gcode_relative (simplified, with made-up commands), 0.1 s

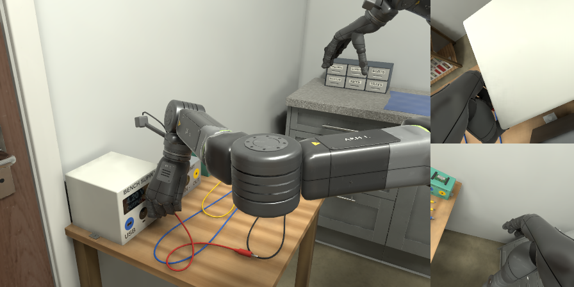R 432 -57 304, 0 0 -100, 100 0 0, 96, tips 15 -12 123, 21 106 124, 4 106 125, -13 107 122, -28 104 102. L 517 478 32, 23 -27 -93, 36 -87 34, 0, tips 16 -37 105, 19 -56 108, 6 -45 62, -10 -43 56, -22 -42 51. Base. Camera -91 867 501, 69 -61 -39, -66 -75 1

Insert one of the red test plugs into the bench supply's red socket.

T1 G91 G1 X-0.3 Y0.3 Z0.1
T2 G91 G1 X2.4 Y0.3 Z0.1
M100 (base) -0.1 -0.1 0.1
